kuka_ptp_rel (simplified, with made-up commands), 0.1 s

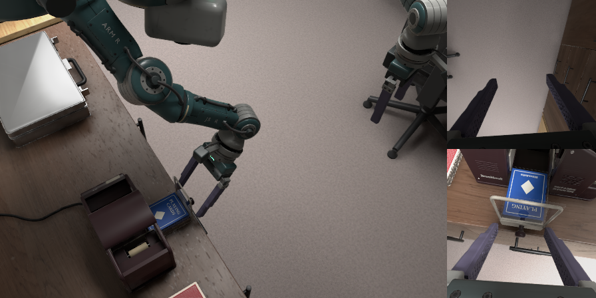R joints 42 -7 -98 45 37 -93 -23, 273 -125 889, 3 -61 -79, -100 -6 0, 75. L joints 58 50 -58 79 69 -90 -145, 393 298 1065, 3 -2 -100, 21 -98 3, 80. Torso joints 755. Camera 692 -319 1797, -45 30 -84, 55 84 1

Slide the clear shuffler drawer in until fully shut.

R: PTP_REL {A1 -0.14, A2 -0.03, A3 -0.55, A4 0.72, A5 -0.43, A6 0.04, A7 -0.42}
R: GRIP(70.3)
